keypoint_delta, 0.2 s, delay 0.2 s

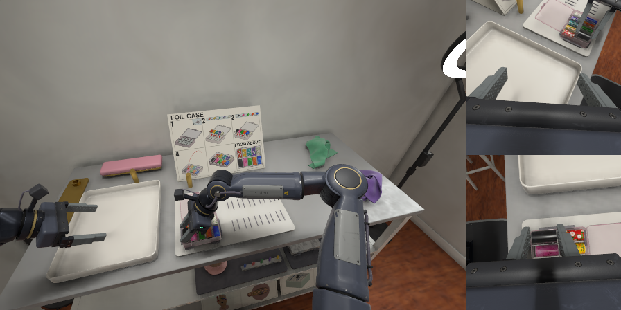R -156 589 359, -55 82 -14, -23 1 97, 40. L -389 499 335, 60 64 47, 62 0 -78, 110. Base. Camera 1414, 0 61 79, 100 0 0

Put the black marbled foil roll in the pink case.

R501512500502501486495501515 L500500500 B500500500
